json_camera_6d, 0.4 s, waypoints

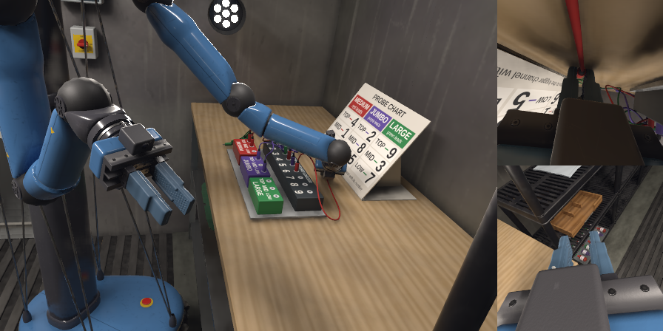R -97 53 487, 67 66 -35, -65 28 -71, 27. L 263 20 1285, 5 24 97, -98 -15 9, 10. Base. Camera 581, 10 -89 -44
{"right": {"position": [-0.097, 0.053, 0.487], "rotation": [0.368, -0.699, -0.613, -0.648, 0.279, -0.708], "gripper": 0.027}, "left": {"position": [0.263, 0.020, 1.285], "rotation": [-0.167, 0.959, -0.229, -0.985, -0.150, 0.088], "gripper": 0.010}, "base": [0.000, 0.000, 0.000]}

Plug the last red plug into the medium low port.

{"right": {"position": [-0.097, 0.053, 0.488], "rotation": [0.368, -0.700, -0.612, -0.648, 0.279, -0.708], "gripper": 0.027}, "left": {"position": [0.277, -0.070, 1.242], "rotation": [0.211, 0.934, -0.289, -0.974, 0.224, 0.013], "gripper": 0.000}, "base": [0.000, 0.000, 0.000]}
